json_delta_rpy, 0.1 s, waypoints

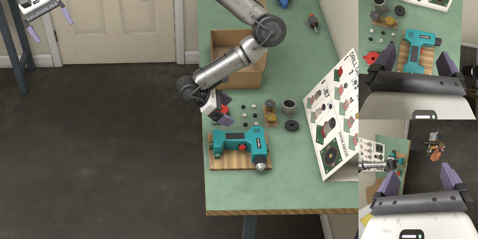R 410 -7 606, 26 57 -78, 65 -70 -29, 94. L 170 454 196, -26 75 -61, 94 33 0, 94. Base. Camera 1435 746 1453, -66 -25 -71, -32 95 -3

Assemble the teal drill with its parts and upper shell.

{"done": true}
